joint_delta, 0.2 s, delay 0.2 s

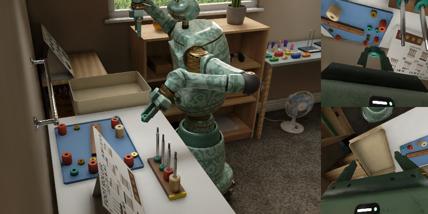R joints 143 31 -82 110 -93 129 -140, 351 -101 411, 1 -1 -100, -1 100 -1, 110. L joints 102 122 -85 136 92 -64 46, 383 498 217, 66 10 -74, -15 99 0, 33. Torso joints 233. Base. Camera 522 1743 933, -14 -87 -47, -99 16 1

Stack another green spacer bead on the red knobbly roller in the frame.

R501500500499500501499500 L516591543444624472367468 B500500500
